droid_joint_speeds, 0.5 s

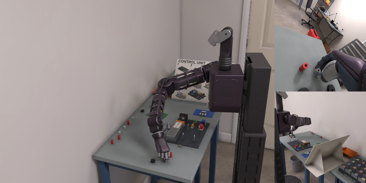R joints 78 -9 -111 75 -67 41 129, 344 230 14, 0 0 -100, -50 86 0, 7, tips 13 28 105, 20 47 105, 6 47 106, -9 34 55, -18 33 49. Torso joints 653. Base. Camera 204 1527 992, 18 -89 -41, -98 -18 -5

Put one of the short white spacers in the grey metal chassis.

[0.03, 0.16, 0.21, 0.31, -0.18, 0.21, 0.10, 1.00, 0.000, -0.003, 0.000, 0.000, 0.000, 0.000, 0.000, 0.000, 0.000, 0.000, 0.000, -0.006, -0.001, 0.000, -0.003, 0.000, 0.000, 0.000, 0.000]
